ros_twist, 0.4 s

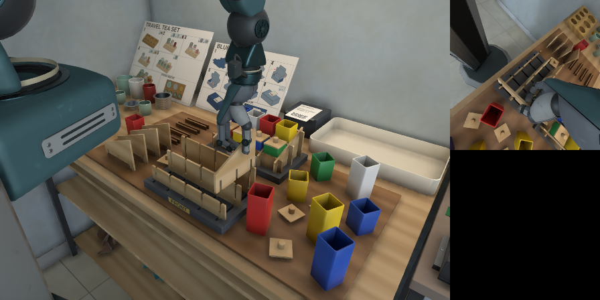R 356 -219 168, -18 -57 -80, 18 79 -59, 0, tips 19 57 118, 23 69 102, 3 71 107. Base. Camera -184 -377 498, 80 32 -51, 37 -93 0

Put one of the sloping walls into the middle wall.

twist: {linear: {x: 0.000, y: -0.001, z: -0.059}, angular: {x: 0.00, y: 0.00, z: 0.00}}
gripper: {position: 0.000}
thumb: {thumb_x: 0.000, thumb_y: 0.000, thumb_z: 0.000}
index: {index_x: 0.000, index_y: 0.000, index_z: 0.000}
middle: {middle_x: 0.000, middle_y: 0.000, middle_z: 0.000}
cmd_vel: {linear: {x: 0.000, y: 0.000}, angular: {z: 0.000}}
